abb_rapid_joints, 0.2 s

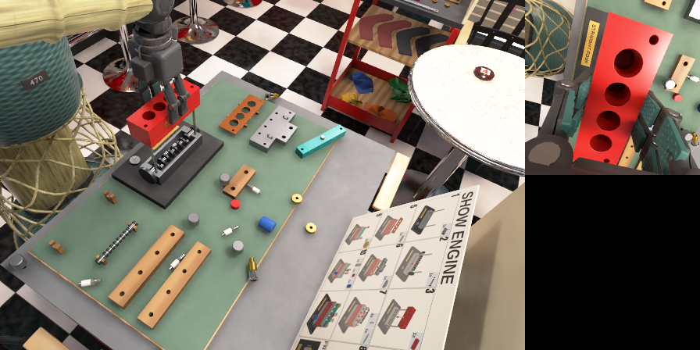R joints 124 22 76 118 118 76 -5, 531 88 208, 0 0 -100, 100 7 0, 56. Torso joints 559. Base. Camera 970 -283 724, -27 54 -80, 82 56 10
MoveAbsJ [123.9,21.8,76.3,117.8,118.2,76.1,-5.1], vmax, fine, tool0;
g_MoveTo 55.8;
Set_torso [559.2];
Set_base [0.0,0.0,0.0];

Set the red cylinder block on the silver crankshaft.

MoveAbsJ [123.7,21.8,76.1,118.1,117.8,75.7,-4.9], vmax, fine, tool0;
g_MoveTo 45.9;
